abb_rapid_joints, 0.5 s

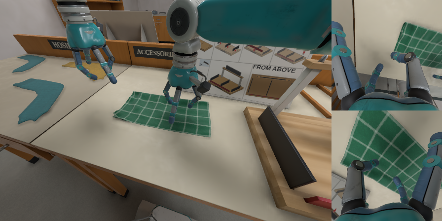R joints 70 2 -67 61 63 -88 -16, 447 55 45, 1 -1 -100, 8 100 -1, 50, tips 0 -32 123, 96 0 108, 0 32 123, -96 0 109. L joints 68 71 -76 111 -94 77 26, 421 310 126, 0 -1 -100, 87 -48 0, 28, tips 0 21 123, 96 0 108, 0 -21 123, -93 0 111. Torso joints 480. Base. Head 16 43. Camera 156 23 278, 70 20 -68, 28 -96 0
T_ROB_R: MoveAbsJ [69.6,1.7,-67.0,61.4,62.8,-87.9,-15.8], vmax, fine, tool0;
T_ROB_R: g_MoveTo 49.7;
T_ROB_R: Set_thumb [0.0,-31.6,123.0];
T_ROB_R: Set_index [96.0,0.0,108.4];
T_ROB_R: Set_middle [0.0,31.5,123.4];
T_ROB_R: Set_ring [-95.7,0.0,109.1];
T_ROB_L: MoveAbsJ [68.1,71.0,-75.5,111.5,-93.7,76.6,26.0], vmax, fine, tool0;
T_ROB_L: g_MoveTo 28.0;
T_ROB_L: Set_thumb [0.0,20.8,123.3];
T_ROB_L: Set_index [96.5,0.0,108.1];
T_ROB_L: Set_middle [0.0,-20.6,123.4];
T_ROB_L: Set_ring [-93.2,0.0,111.2];
Set_torso [479.7];
Set_base [0.0,0.0,0.0];
Set_head [16.0,42.9];

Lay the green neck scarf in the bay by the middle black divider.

T_ROB_R: MoveAbsJ [69.7,1.7,-67.0,61.2,62.9,-87.8,-16.0], vmax, fine, tool0;
T_ROB_R: g_MoveTo 49.6;
T_ROB_R: Set_index [96.1,0.0,108.3];
T_ROB_R: Set_middle [0.0,31.6,123.4];
T_ROB_R: Set_ring [-96.5,0.0,108.7];
T_ROB_L: MoveAbsJ [68.1,70.9,-75.5,111.3,-93.7,76.7,25.9], vmax, fine, tool0;
T_ROB_L: Set_thumb [0.0,20.6,123.2];
T_ROB_L: Set_index [96.6,0.0,108.0];
T_ROB_L: Set_middle [0.0,-20.5,123.4];
T_ROB_L: Set_ring [-96.0,0.0,107.9];
Set_base [0.3,-5.1,6.1];
Set_head [15.8,42.8];
